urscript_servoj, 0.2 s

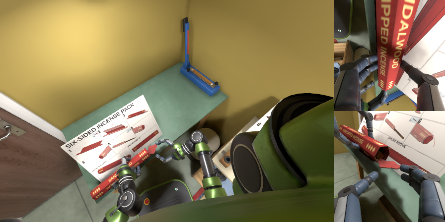R joints 14 -23 106 58 -109 -23, 360 -64 873, 48 82 -31, 86 -39 33, 48, tips 0 -34 145, 12 31 146, -12 33 147. L joints -64 -39 127 -68 -71 -76, 329 89 886, 50 -17 -85, 84 35 42, 43, tips 0 30 145, 12 -30 147, -12 -31 147. Torso joints 668. Base. Head -20 57. Camera 130 -23 1661, 49 -19 -85, -34 -94 1
servoj([0.2475, -0.4090, 1.8492, 1.0166, -1.8990, -0.4102]) # right
rq_move(157) # right
set_thumb([0.000, -0.034, 0.145]) # right
set_index([0.012, 0.031, 0.146]) # right
set_middle([-0.012, 0.033, 0.147]) # right
servoj([-1.1200, -0.6868, 2.2239, -1.1874, -1.2312, -1.3219]) # left
rq_move(168) # left
set_thumb([0.000, 0.030, 0.145]) # left
set_index([0.012, -0.030, 0.147]) # left
set_middle([-0.012, -0.031, 0.147]) # left
set_torso([0.668])
set_base([0.000, 0.000, 0.0000])
set_head([-0.3506, 0.9986])

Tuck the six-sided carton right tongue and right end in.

servoj([0.2376, -0.4262, 1.9305, 0.9206, -1.8811, -0.3975]) # right
rq_move(158) # right
set_index([0.012, 0.030, 0.147]) # right
servoj([-1.1217, -0.6873, 2.2243, -1.1888, -1.2346, -1.3201]) # left
rq_move(198) # left
set_thumb([0.000, 0.020, 0.143]) # left
set_index([0.012, -0.022, 0.145]) # left
set_middle([-0.012, -0.023, 0.145]) # left
set_base([0.000, 0.000, 0.0001])
set_head([-0.3524, 0.9986])
